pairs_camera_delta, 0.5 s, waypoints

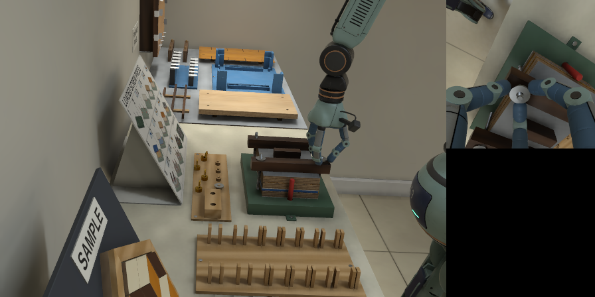R 244 21 1390, -7 92 40, -100 -5 -6, 24, tips 0 -22 146, 17 9 146, -16 8 146. Base. Camera 671, 7 -92 -40

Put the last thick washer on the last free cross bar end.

position x=-12 y=-29 z=-7 rotation rx=-0.2 ry=+2.0 rz=+0.2 grip=+14 thumb thumb_x=+0 thumb_y=-5 thumb_z=+1 index index_x=+7 index_y=+5 index_z=+0 middle middle_x=-8 middle_y=+5 middle_z=+0
